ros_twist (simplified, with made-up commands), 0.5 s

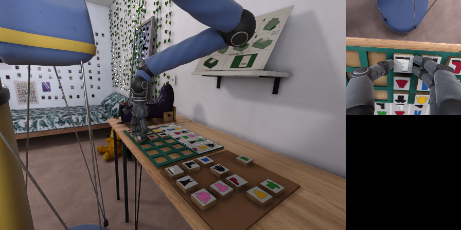R 390 -42 779, 1 0 -100, 18 98 1, 44, tips 0 -34 176, 15 33 178, -15 32 178. Camera -17 -719 1083, 66 71 -23, 74 -68 4

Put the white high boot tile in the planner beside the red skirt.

twist: {linear: {x: 0.000, y: 0.000, z: -0.001}, angular: {x: 0.00, y: 0.00, z: 0.00}}
gripper: {position: 0.050}
thumb: {thumb_x: 0.000, thumb_y: -0.047, thumb_z: 0.013}
index: {index_x: 0.000, index_y: 0.042, index_z: 0.010}
middle: {middle_x: 0.000, middle_y: 0.042, middle_z: 0.010}
